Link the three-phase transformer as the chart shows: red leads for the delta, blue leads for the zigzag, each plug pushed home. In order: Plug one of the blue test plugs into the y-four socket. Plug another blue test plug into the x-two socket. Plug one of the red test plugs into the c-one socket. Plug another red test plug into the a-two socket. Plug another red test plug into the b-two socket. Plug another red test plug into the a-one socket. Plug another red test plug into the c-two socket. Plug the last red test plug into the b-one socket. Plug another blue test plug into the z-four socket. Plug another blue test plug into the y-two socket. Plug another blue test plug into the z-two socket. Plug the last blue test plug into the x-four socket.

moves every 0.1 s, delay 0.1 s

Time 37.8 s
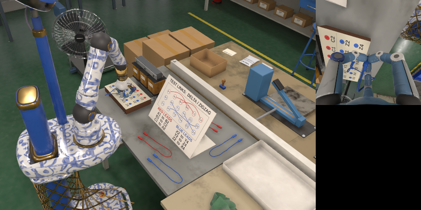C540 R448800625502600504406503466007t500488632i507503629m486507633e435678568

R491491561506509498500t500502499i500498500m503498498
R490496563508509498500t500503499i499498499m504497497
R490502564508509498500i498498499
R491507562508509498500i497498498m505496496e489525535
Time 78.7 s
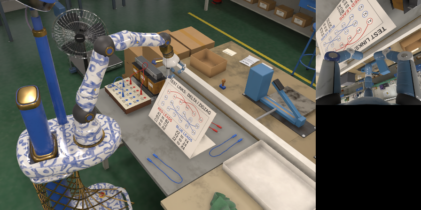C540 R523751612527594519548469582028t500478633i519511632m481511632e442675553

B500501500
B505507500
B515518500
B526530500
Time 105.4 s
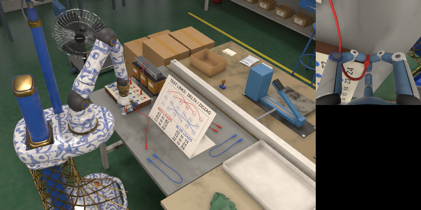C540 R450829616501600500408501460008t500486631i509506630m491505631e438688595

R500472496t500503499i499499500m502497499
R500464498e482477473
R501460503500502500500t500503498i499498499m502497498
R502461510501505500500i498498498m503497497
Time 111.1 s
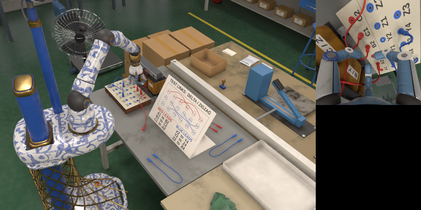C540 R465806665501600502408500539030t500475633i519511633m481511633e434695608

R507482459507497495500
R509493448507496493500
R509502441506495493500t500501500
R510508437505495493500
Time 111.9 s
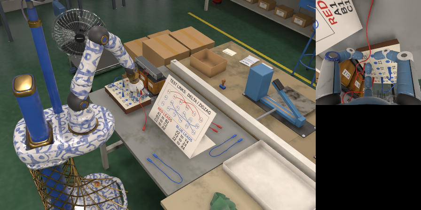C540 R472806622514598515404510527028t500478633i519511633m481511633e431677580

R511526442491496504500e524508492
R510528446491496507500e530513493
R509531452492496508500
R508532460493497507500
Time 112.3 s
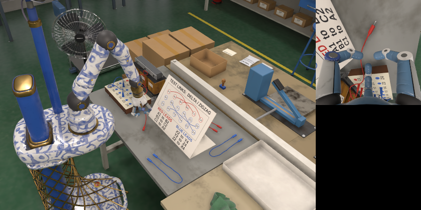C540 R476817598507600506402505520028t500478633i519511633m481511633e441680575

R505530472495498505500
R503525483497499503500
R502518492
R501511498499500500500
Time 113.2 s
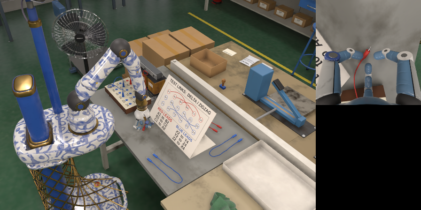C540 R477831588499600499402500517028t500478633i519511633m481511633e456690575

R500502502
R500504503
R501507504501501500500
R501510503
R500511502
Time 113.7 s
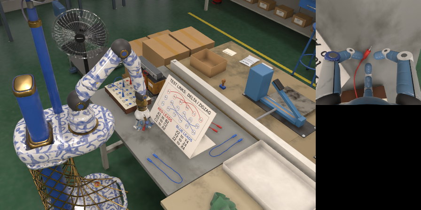C540 R478832589499600500402500518028t500478633i519511633m481511633e457692576

R500510501500500499500
R500509500
R500506500
R500503500
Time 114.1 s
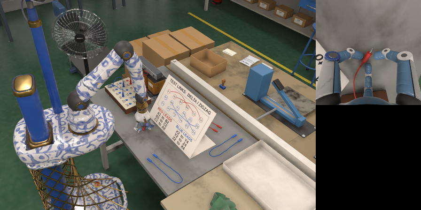C540 R478837589500600500402500518028t500478633i519511633m481511633e460695578

hold
hold
Rt500503500i497498500m503499500
Rt500508500i496497500m505497500
Rt500505500i496497500
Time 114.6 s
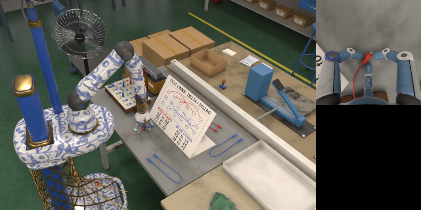C540 R478838589500600500402500518027t500478633i519511633m481511633e460696578

Rt500504500i495497500m505497500
Ri495497500m505497500
Rt500500499i499499499m501499499
Rt500502498i497498497m503498497
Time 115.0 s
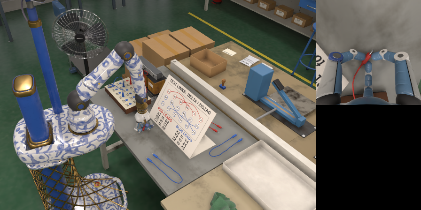C540 R478838589500600500402500518016t500484633i514508633m487508633e460696578

Rt500504496i495497495m504497495
hold
Rt500505498i495497497m505497497
hold
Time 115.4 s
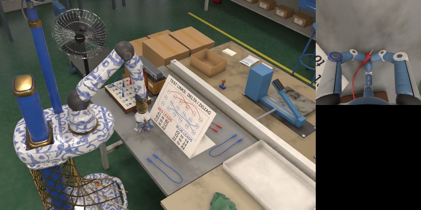C540 R478838589500600500402500518012t500484631i511508631m489507631e460696578

hold
hold
R500498500
R500496500
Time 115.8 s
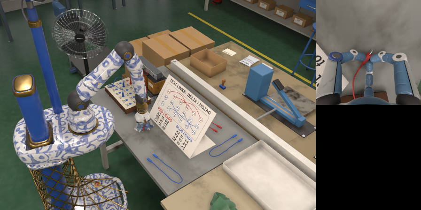C540 R478838589500600500402500518010t500485632i509508631m491508631e460696578

R500490500
R499483500
R497474502
R492467506501498499500
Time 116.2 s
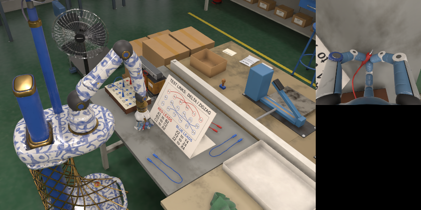C540 R478834589500600500402500518010t500485632i509508631m491508631e458693577

R484465514502495498500
R474468522502493497500
R465475532502491498500
R458482538501488499500
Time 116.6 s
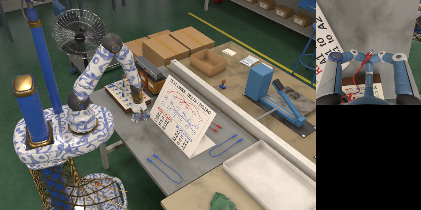C540 R470819596504600503401504511010t500485632i509508631m491508631e441680575

R458493538499488501500e473494521
R462502534498489503500e484502524
R471510526497492504500e495508524
R481514518498494504500e503511520
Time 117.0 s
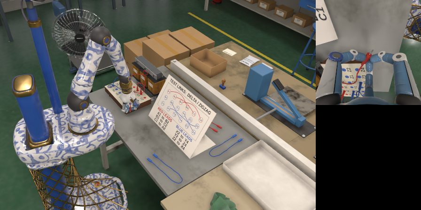C540 R455816609503600502400503496010t500485632i509508631m491508631e433679582

R491513509e506510514
R497510503500499501500e506507508
hold
hold
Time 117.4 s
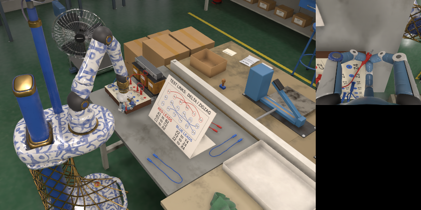C540 R450821614500600500400500491010t500485632i509508631m491508631e434682589

hold
hold
R500500500
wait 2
R500504500
R500508500
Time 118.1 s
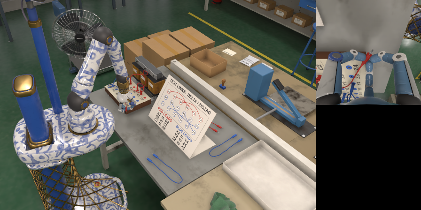C540 R450822614500600500400500491010t500485632i509508631m491508631e435683590

R500510501
R499510501
R499510500
R499509501500499500500
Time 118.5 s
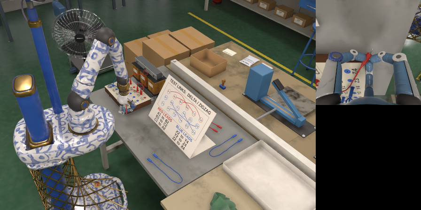C540 R450826614500600500400500491009t500485632i509508630m492507630e437685592

R499508503500493499500
R499507504500486499500
R500504505500482500500
R500502506500481500500
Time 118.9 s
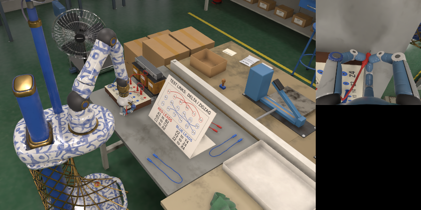C540 R450829615500600500402500479008t500484633i508505629m492507630e438688595

R500501505500485500500
R499500504500491500500
R499498501t500506497i497498499m502497499
R499496499
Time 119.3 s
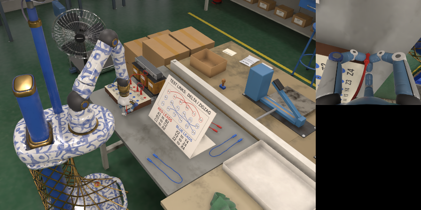C540 R450830617500600500408500462008t500485632i509505630m492507630e440689595

R499489497
R499480496
R499469496
R500462497
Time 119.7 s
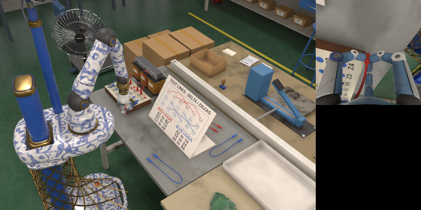C540 R450824616500600500408500462007t500486633i509506630m492507631e438685591

R500457501e478476470
R500456507500502500500e475479474
R499459518501505499500e477485481
R499463529501508499500
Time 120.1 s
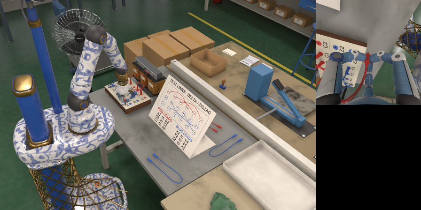C540 R450806617501600501407501463007t500486633i509506630m492507631e429676579

R498469542502511498500i497498497m503498498
R497475553503514497500
R496480559504516497500
R497484561505517497500
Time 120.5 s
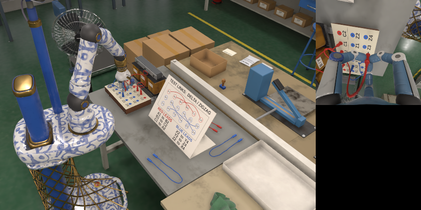C540 R449794635505600503402506480007t500486632i509506630m492507631e423674579

R497488561506517497500
R497491562506517497500
R497494563506518497500
R497498563506518497500e493522538
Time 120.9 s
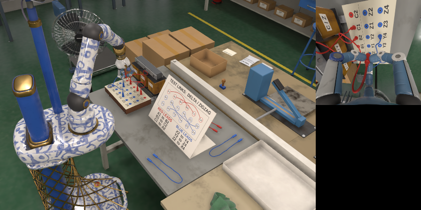C540 R448789661511599508401510505007t500486632i509506630m492507631e423679590

R497503561507517498500e491525538
R497507558507516498500e492527537
R498514549506513498500
R498520538505510498500
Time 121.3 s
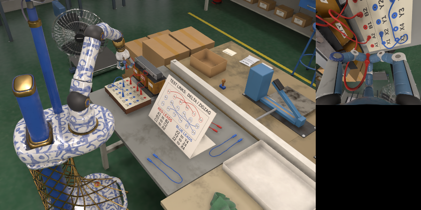C540 R447791686516598512405512530007t500486632i509506630m492507631e421689607

R499526524504506498500t500504497i496497497m503499498
R500529511
R501532503502501499500
R501532501
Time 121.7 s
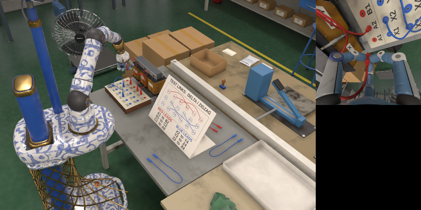C540 R446802695518597514408512538007t500486632i509506630m492508631e420699617

R501529500501500500500
R500524499
R500518499
R500511500
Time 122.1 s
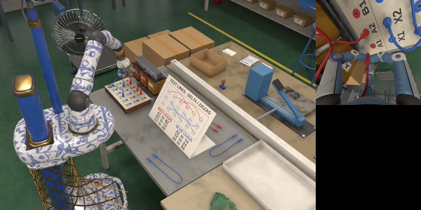C540 R447814695519597514408512538007t500487632i509506630m492508631e421705621

R500505500
hold
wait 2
Rt500503498i495497496m503498499
hold
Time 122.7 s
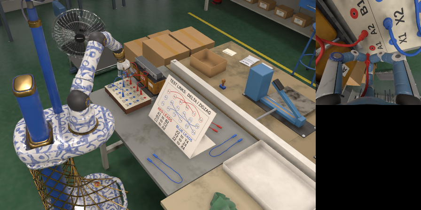C540 R447816695519597515408512538007t500487632i509506630m492508631e421706622

hold
R500501499498500504500
R499503498495500508500
R500506497492500512500
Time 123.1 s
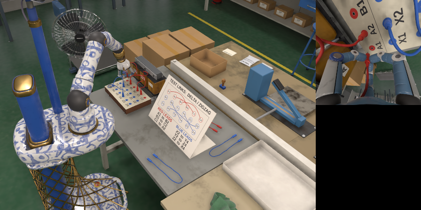C540 R446816695517598514408510538007t500486632i509506630m492508631e422707622

R499507497492499513500
R499507498494499509500t500505498i497497499m503495497
R500506499496500505500
R499505499497500502500
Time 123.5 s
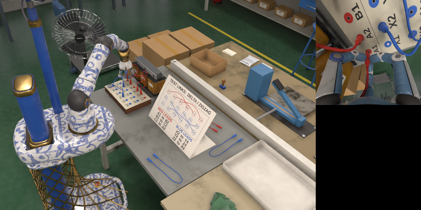C540 R446818693502600504407500537007t500486632i509506630m492508631e430713623

R501504499498500501500
R500504499498500500500
hold
hold
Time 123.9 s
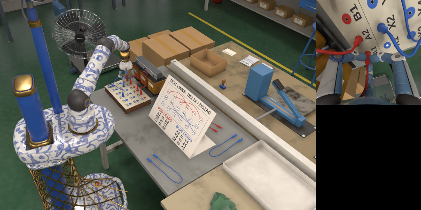C540 R445820693500600500407500537007t500487632i508506631m491507631e430716624

hold
R501502499t500509494i491494493m510492492
R501503499t500515489i485490486m516488485
R501505499t500517487i482488482m519486481
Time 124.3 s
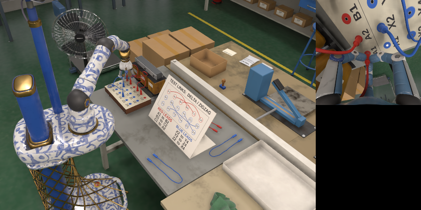C540 R445820693500600500407500537007t500487632i508506631m491507631e430716624

R501507499m520486481
R501508499
R501510499
R501512499
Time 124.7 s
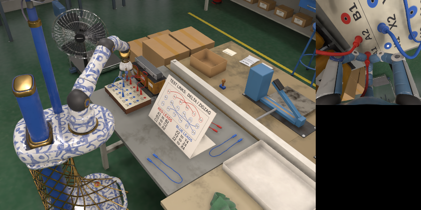C540 R445821693500600500407500537007t500487632i508506630m491507631e430717624

R501513498
R501511498
hold
hold
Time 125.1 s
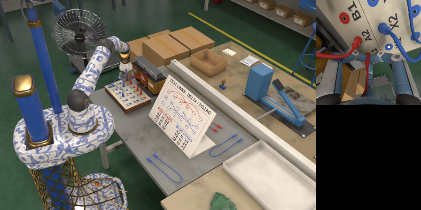C540 R445822693500600501407500537007t500487632i508506630m491507631e431718625

R501509498t500509495i490493493m511492492
R501508498t500500501i499500500m501500500
R501506498t500499500i501500500m499500500
R501503499t500498500i501501500m499501500
R501495499t500497500i503501500m498500500
R501488499t500497500i503501500m498501500
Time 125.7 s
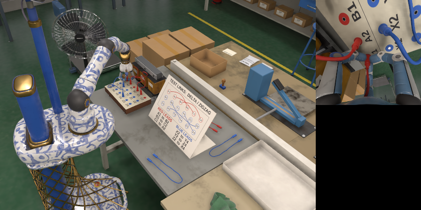C540 R446823693500600500407500537009t500486632i509507630m490508631e431718625

R500480499t500493500i508504501m492503500
R500473500i508503502m491503500
R500465500m492502501
R500459500t500498501i504501502m497501502
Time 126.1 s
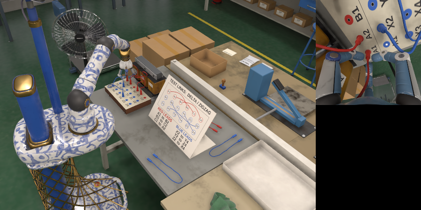C540 R446816693500600500407500537022t500480632i515510631m484511631e430714623

R500455500m500500501
R500454499500501500500
R503455497501505500500
R506456493503511499500
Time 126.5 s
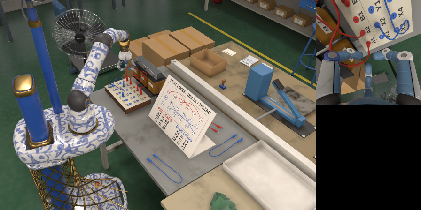C540 R446798693500600501407500537028t500478633i519511633m481512633e429706618

R513460485506521498500
R520463478509531498500
R526467471513541499500
R530471467516547500500
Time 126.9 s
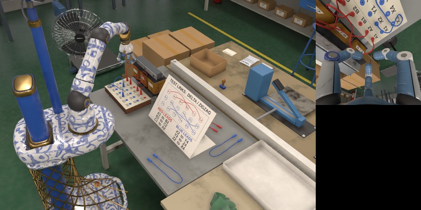C540 R451781688504600508422498562028t500478633i519511633m481511633e427692608

R532474464518550502500
R533476463518551503500
R533478464518550505500
R532480464519550507500
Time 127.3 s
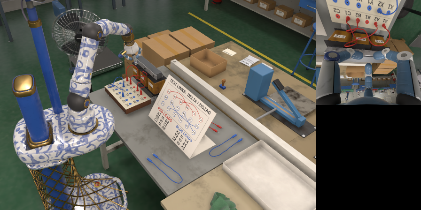C540 R464770674515595526480477595028t500478633i519511633m481511633e421678590

R533482464520550508500
R533483464520549509500
R532484465519548511500
R533485465519547512500
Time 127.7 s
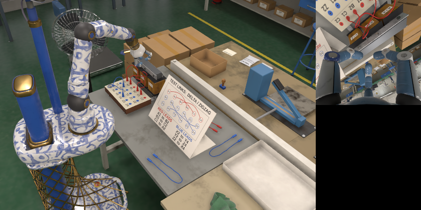C540 R478762659528589537548454574028t500478633i519511633m481511633e416672577

R534487465519547513500
R533488464519547514500
R533489465518547515500
R534490464518547516500
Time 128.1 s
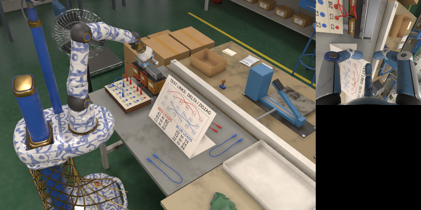C540 R492756645538585538589455512028t500478633i519511633m481511633e414669570

R534492465517547516500e502501503
R535493465517547517500
R534494466516548518500
R535495465515548518500
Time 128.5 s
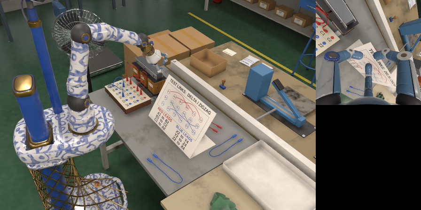C540 R508752628541586531576487436028t500478633i519511633m481511633e417670571

R535497465514548518500
R535498465514549519500
R534501466513548519500
R534502466512548518500
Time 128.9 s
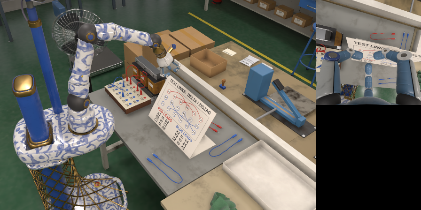C540 R520751615536591523525514404028t500478633i519511633m481511633e423673577

R531504470509544516500
R527505474507539514500
R519504481505528510500
R512502488503518506500
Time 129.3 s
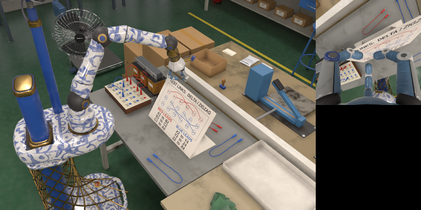C540 R534753601524596515453525415028t500478633i519511633m481511633e439683585

R505501494501509503500
hold
hold
hold
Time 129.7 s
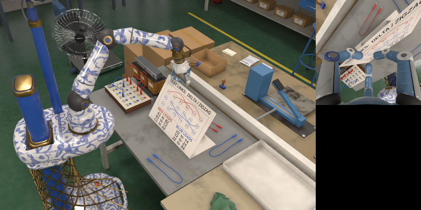C540 R536754599522597514442524422028t500478633i519511633m481511633e441684586

B499499500
B497494500
B492485500
B486475500
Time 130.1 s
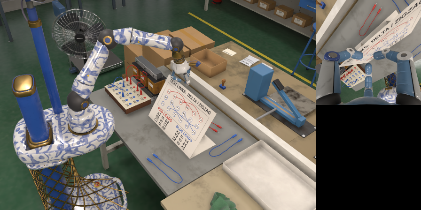C540 R536754598522597514443524422028t500478633i519511633m481511633e441684585

B481468500
B479463501
B479462501
B481464500
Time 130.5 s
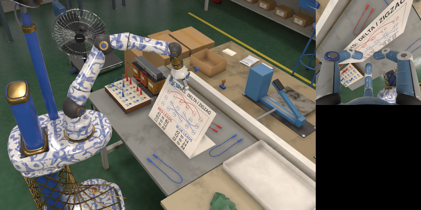C540 R532754584522597514443524422028t500478633i519511633m481511633e438684571

B484471500
B489481500
B495491500
B502497500
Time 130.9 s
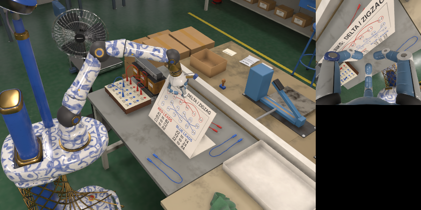C540 R530754570522597514443524422028t500478633i519511633m481511633e435684558

B509499500
B516499500
B523499500
B529498500
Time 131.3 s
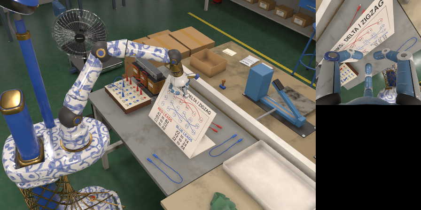C540 R533754571522597514443524422028t500478633i519511633m481511633e439684558

B534498500
B539497500
B542497500
B544497500
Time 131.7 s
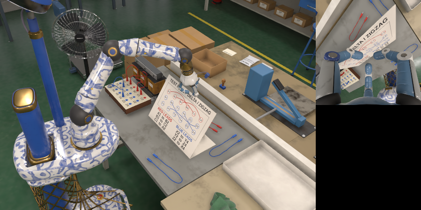C540 R546754574522597514443524422028t500478633i519511633m481511633e452684561

B545497499
B544497500
B543497500
B540497500
